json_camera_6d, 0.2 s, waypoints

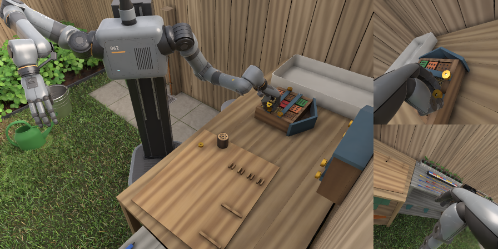R -487 -46 954, 6 73 68, 37 62 -69, 96, tips 17 -13 122, 29 106 123, 6 107 125, -18 107 121. L 403 -80 1295, 5 73 68, -98 17 -12, 17, tips 17 -29 123, 25 -63 124, 6 -63 125, -13 -40 64. Base. Camera 946, -5 -73 -68
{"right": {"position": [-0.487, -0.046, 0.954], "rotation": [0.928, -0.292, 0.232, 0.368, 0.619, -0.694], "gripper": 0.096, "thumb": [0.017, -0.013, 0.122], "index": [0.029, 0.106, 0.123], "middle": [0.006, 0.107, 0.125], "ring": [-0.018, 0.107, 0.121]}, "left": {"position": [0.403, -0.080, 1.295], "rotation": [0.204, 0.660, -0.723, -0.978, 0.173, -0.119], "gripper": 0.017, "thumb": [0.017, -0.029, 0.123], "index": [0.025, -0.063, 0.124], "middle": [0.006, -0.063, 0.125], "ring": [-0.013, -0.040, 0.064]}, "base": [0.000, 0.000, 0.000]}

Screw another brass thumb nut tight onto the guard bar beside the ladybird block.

{"right": {"position": [-0.487, -0.047, 0.954], "rotation": [0.928, -0.292, 0.232, 0.368, 0.618, -0.694], "gripper": 0.096, "thumb": [0.017, -0.013, 0.122], "index": [0.029, 0.106, 0.124], "middle": [0.006, 0.107, 0.125], "ring": [-0.018, 0.107, 0.121]}, "left": {"position": [0.402, -0.079, 1.294], "rotation": [-0.240, 0.666, -0.706, -0.970, -0.134, 0.203], "gripper": 0.002, "thumb": [0.018, -0.045, 0.118], "index": [0.024, -0.055, 0.122], "middle": [0.006, -0.053, 0.121], "ring": [-0.013, -0.040, 0.061]}, "base": [0.000, 0.000, 0.000]}
